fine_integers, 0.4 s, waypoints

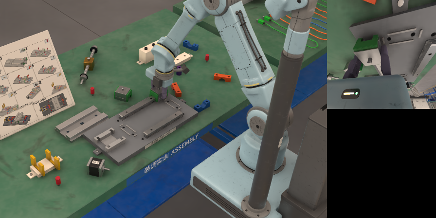R 493 38 45, 1 0 -100, -100 0 -1, 44. Base. Camera -554 1141 1217, 53 -56 -63, -70 -71 4
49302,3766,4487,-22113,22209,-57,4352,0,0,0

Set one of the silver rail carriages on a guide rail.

49325,8515,4588,-22097,22199,-90,3381,0,-17,0
